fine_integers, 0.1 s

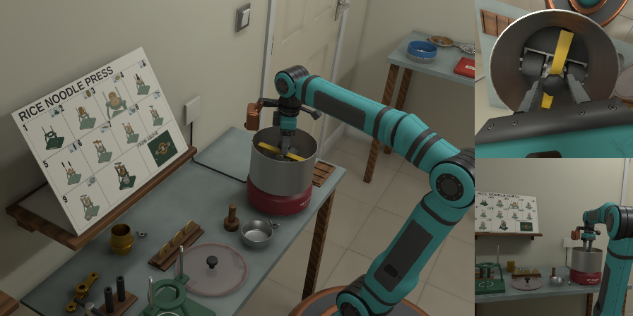R 434 -145 210, 0 0 -100, -39 92 0, 52. Camera -34 1256 1189, 33 -75 -58, -89 -44 6
43383,-14533,20950,-6251,30771,-57,5150

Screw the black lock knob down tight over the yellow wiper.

43393,-14590,20952,-15861,27094,-39,5150
